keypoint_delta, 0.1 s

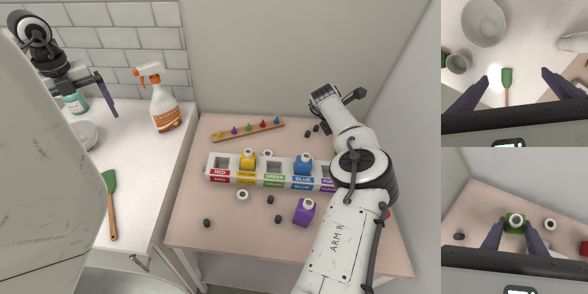R 395 611 517, 55 83 7, 12 1 -99, 45. L -397 440 491, 0 100 0, 84 0 55, 128. Base. Camera 1538, -4 76 65, 100 6 0

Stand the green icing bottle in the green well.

R500496500501499495499499504 L500500500 B500500500
